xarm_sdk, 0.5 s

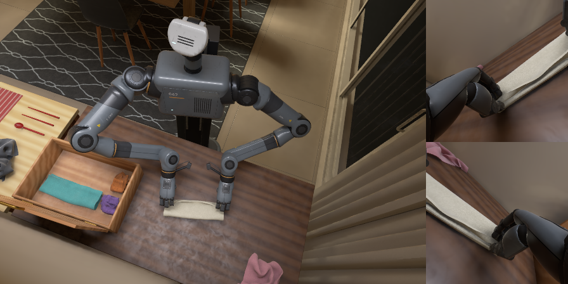R 443 -62 839, 21 -1 -98, 98 -1 21, 13, tips 17 32 124, 25 61 125, 6 61 125, -14 61 121. L 442 166 839, 21 -1 -98, -98 1 -21, 12, tips 17 -32 124, 25 -61 125, 6 -61 125, -14 -60 121. Base. Camera 752 59 2074, -45 4 -89, -6 100 8
right.set_servo_cartesian([443.5, -62.0, 838.5, 167.8, 0.2, 89.2])
right.set_gripper_position(112)
right.move_thumb(16.5, 32.1, 123.6)
right.move_index(24.8, 61.1, 124.7)
right.move_middle(5.6, 61.5, 124.5)
right.move_ring(-13.9, 61.4, 121.2)
left.set_servo_cartesian([441.8, 166.1, 839.1, -167.9, -0.2, -90.8])
left.set_gripper_position(106)
left.move_thumb(17.0, -32.4, 123.7)
left.move_index(24.8, -61.0, 124.7)
left.move_middle(5.6, -60.8, 124.6)
left.move_ring(-13.7, -60.1, 120.8)
base.move(0.0, 0.0, 0.0)

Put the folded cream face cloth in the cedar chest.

right.set_servo_cartesian([432.3, -62.0, 838.4, 168.9, 0.1, 89.3])
right.set_gripper_position(229)
right.move_thumb(16.4, 25.7, 123.7)
right.move_index(25.8, 67.8, 124.6)
right.move_middle(5.6, 68.3, 124.5)
right.move_ring(-14.9, 68.2, 121.2)
left.set_servo_cartesian([430.8, 166.1, 838.6, -169.1, -0.1, -90.8])
left.set_gripper_position(227)
left.move_thumb(17.0, -25.3, 123.9)
left.move_index(25.8, -67.6, 124.7)
left.move_middle(5.6, -68.3, 124.6)
left.move_ring(-14.8, -68.1, 120.8)
